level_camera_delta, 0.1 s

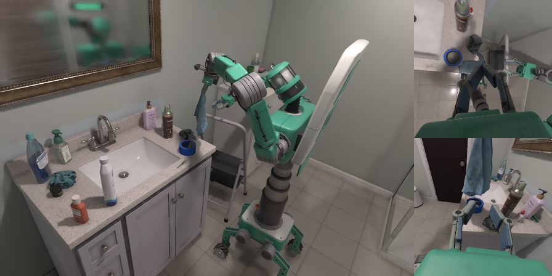R 102 645 1404, -70 17 -69, -70 0 71, 30. L 20 491 1267, -21 87 45, 30 -38 87, 2. Base. Camera 1742, 4 53 85, 100 -7 0

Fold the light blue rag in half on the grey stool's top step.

R500500500 L500500500501500500498
